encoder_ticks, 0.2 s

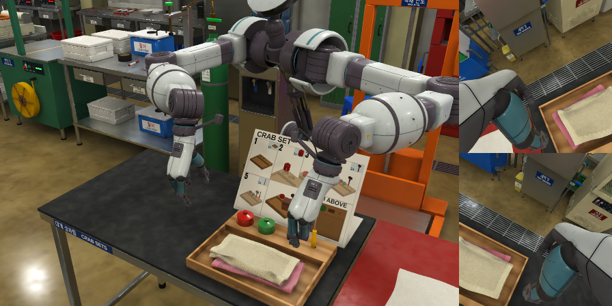R joints 110 -5 -87 69 -104 79 -122, 702 331 1060, -36 -2 -93, 88 31 -35, 45, tips 21 13 153, 22 103 155, 8 54 93. L joints 117 89 -95 96 87 -73 31, 588 643 1060, -28 -22 -93, -88 -33 34, 45, tips 21 -13 153, 21 -103 155, 9 -54 93. Torso joints 491. Base. Camera 1249 1217 1695, -54 -71 -45, -80 61 -1
3299,1994,1061,2837,868,2946,663,45,21,13,153,22,103,155,8,54,93,3380,3065,970,3141,3036,1217,2397,45,21,-13,153,21,-103,155,9,-54,93,491,0,0,2048

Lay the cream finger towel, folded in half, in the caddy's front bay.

done
